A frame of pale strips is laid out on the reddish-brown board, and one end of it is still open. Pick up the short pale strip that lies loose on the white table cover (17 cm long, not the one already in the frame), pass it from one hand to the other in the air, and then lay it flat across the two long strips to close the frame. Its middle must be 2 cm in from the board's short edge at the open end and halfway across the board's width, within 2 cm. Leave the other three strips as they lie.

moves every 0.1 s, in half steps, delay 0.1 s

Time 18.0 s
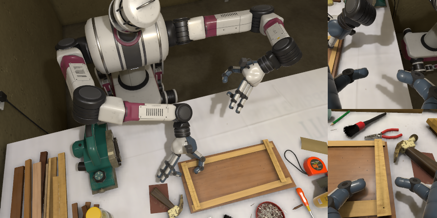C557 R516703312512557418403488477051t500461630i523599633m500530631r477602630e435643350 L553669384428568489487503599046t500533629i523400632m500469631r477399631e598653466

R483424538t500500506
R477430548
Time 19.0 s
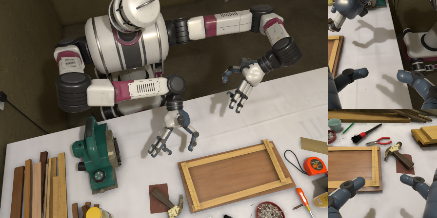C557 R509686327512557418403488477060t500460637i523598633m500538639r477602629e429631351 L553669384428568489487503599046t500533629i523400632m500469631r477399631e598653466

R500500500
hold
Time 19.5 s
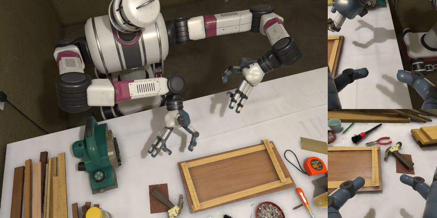C557 R509686327512557418403488477060t500460637i523598633m500538639r477602629e429631351 L553669384428568489487503599046t500533629i523400632m500469631r477399631e598653466

Ri500504496
Ri500504496
hold
Ri500504496
hold
hold
hold
Ri500504496
hold
hold
hold
Ri500504496
hold
hold
hold
Ri500504496
hold
hold
hold
hold
Ri500504496
hold
hold
hold
Ri500504497
hold
hold
Ri500504496
Ri500504497
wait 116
done
